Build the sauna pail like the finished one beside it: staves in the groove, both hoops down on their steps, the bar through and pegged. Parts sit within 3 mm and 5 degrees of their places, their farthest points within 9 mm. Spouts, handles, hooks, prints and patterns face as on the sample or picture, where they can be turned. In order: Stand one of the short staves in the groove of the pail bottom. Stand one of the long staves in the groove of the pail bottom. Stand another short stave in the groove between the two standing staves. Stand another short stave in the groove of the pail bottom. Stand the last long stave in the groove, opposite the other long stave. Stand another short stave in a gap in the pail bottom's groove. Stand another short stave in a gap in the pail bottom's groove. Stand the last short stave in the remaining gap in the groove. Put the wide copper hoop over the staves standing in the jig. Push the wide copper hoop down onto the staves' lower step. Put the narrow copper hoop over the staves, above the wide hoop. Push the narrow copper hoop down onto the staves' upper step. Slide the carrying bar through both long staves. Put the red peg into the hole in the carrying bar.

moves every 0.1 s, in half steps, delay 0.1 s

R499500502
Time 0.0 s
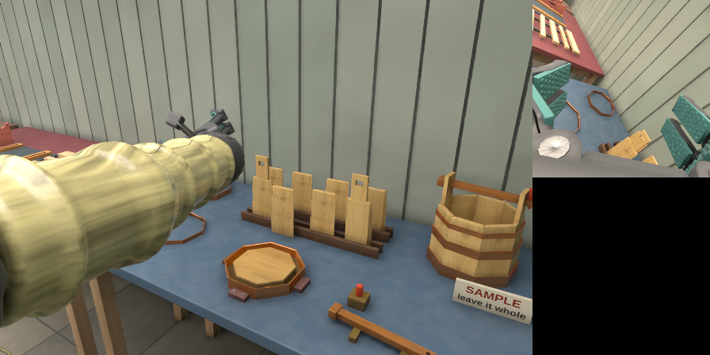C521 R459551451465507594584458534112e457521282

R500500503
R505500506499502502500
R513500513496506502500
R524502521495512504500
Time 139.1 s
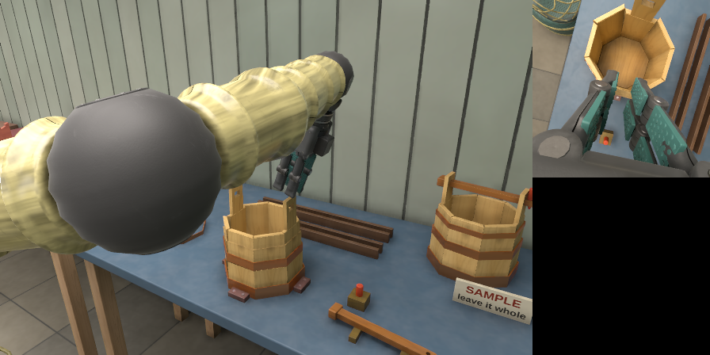C521 R510574437471594518555500584019e477521318

R409498571479500468500
R407496574479500468500
R409496574481500470500
R413498569482498471500
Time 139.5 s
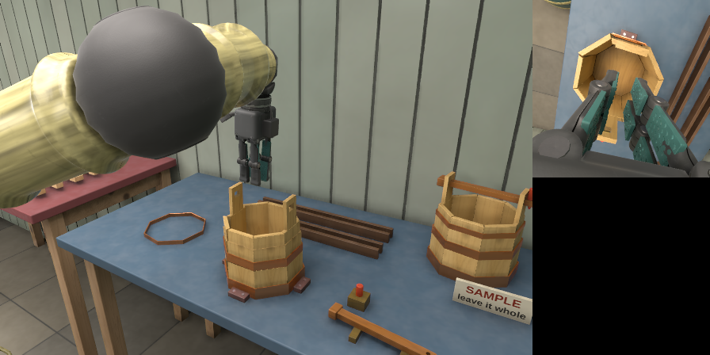C521 R489574454497600501555501584019e477507334

R426502559484498475500e488450603
R438512550486500479500
R460532532491500485500
R476552517495500494500
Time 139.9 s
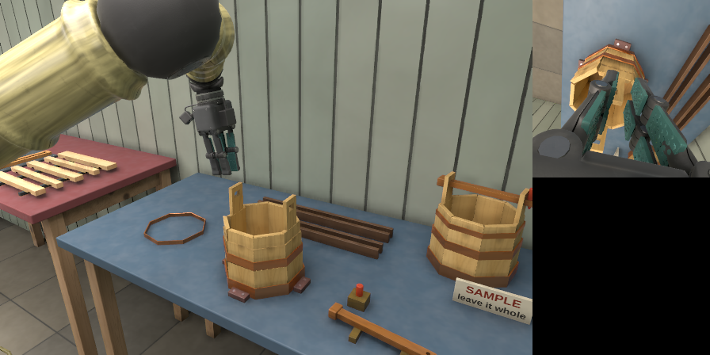C521 R473574466516598489555500584019e474495357

R491564505
R497568500500500500500
R500568500
R497568500
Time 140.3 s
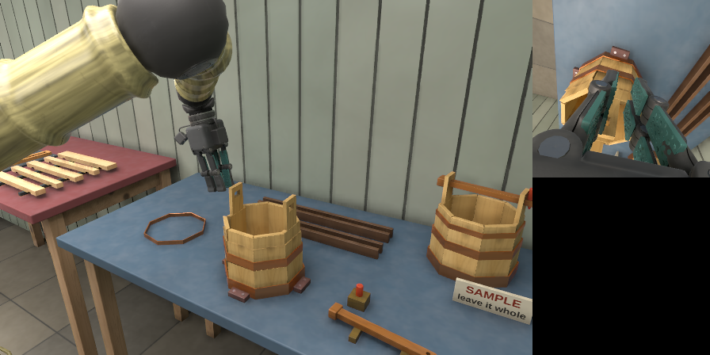C521 R469586469521597486555501584019e475498364

R498570499
R500566497e514536511
R500552500
R500538500
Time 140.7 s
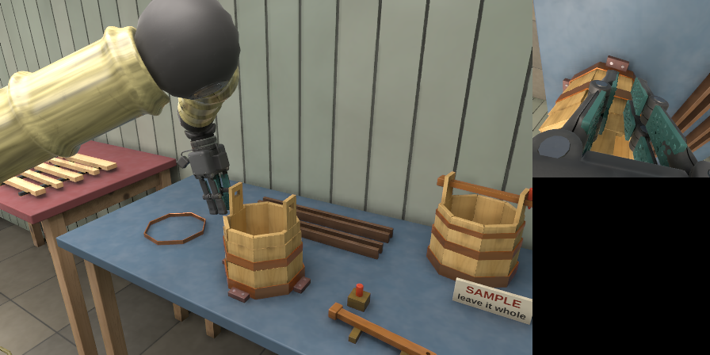C521 R469603469521597486555501584019e478504367

R497518500
hold
R500498500
hold
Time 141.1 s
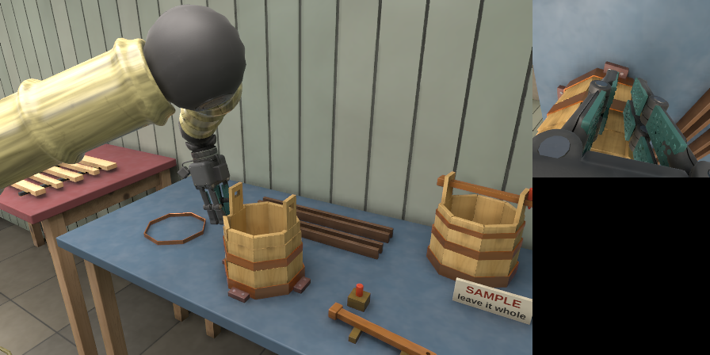C521 R469608469521597486555501584019e479507368

R503500500
R506504495
R513508490
R515510487
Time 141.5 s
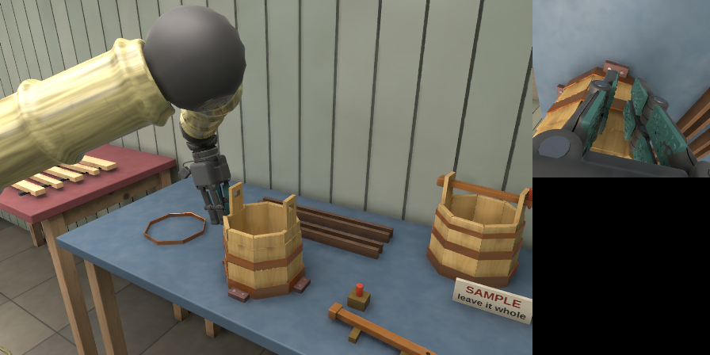C521 R469608469521597486555500584019e479507368

R511512489
R504512495
R500510500
R500510500
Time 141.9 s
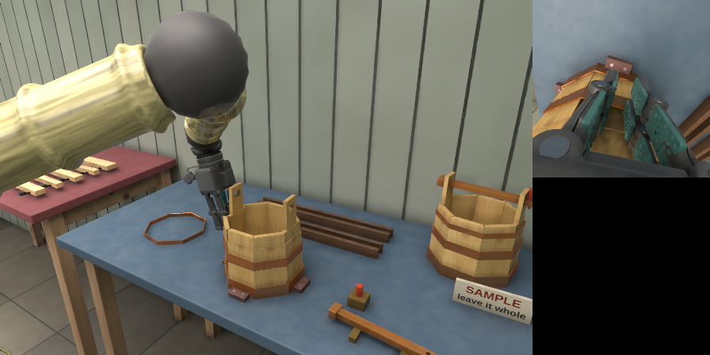C521 R472611467521597486555500584019e480509366

R501514498
R503514500
R503518500
hold
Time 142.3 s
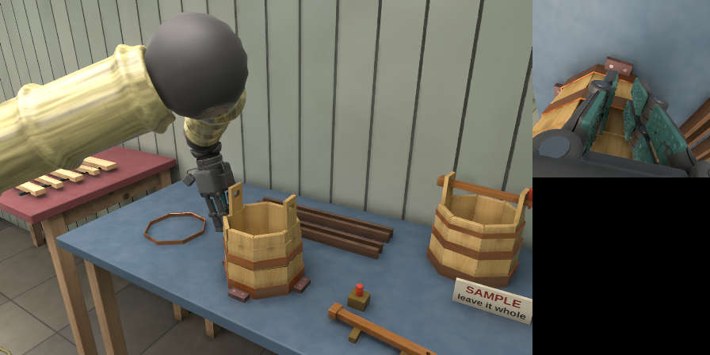C521 R472612467521597486555500584019e480509366

hold
R500506500
R496492502
R488474509
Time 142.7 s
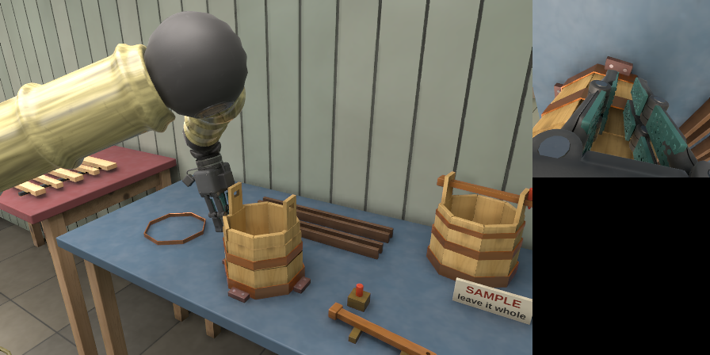C521 R472612467522597485555500584019e480509367

R482452514
R475428516
R474410518e483460499
R476406517e483462499
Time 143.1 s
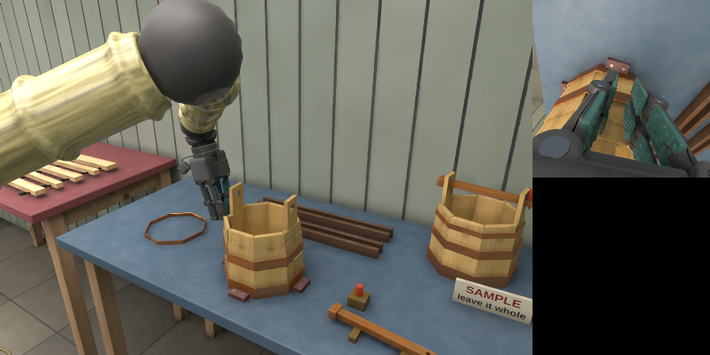C521 R469602469521597486555500584019e478504367

R479412517500502500500
R495430509500508503500
R517450498502514504540
R544472483505524506540
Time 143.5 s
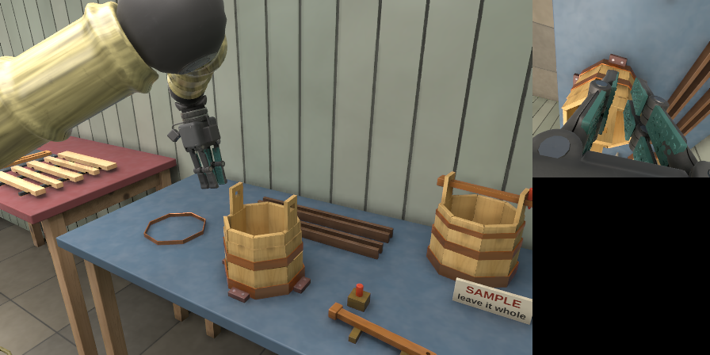C521 R465583472520597486557500582019e474496366

R567486473508532509540
R585490465511540511540
R598490462513546510540
R598490462513546510540
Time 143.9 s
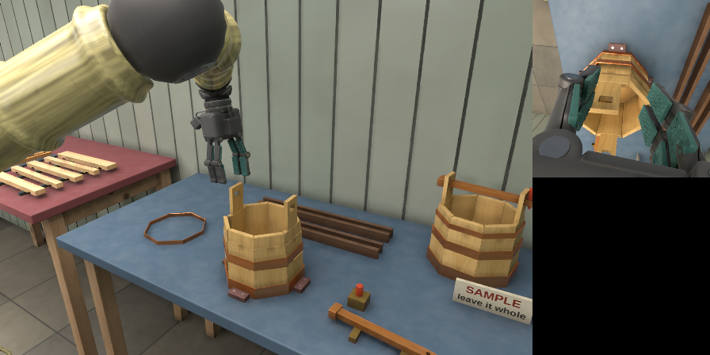C521 R478579467510599488575500567060e475498356

R590492466514542508531
R572500473512534504500
R554512479509526502500
R533532487504516501500
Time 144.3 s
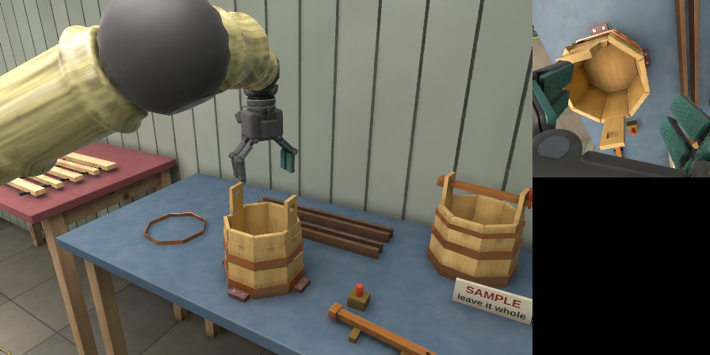C521 R497577460501600496591501542108e477503344

R516548495503508500500
R506554499
R500552500e510526500
R498550499500500500500
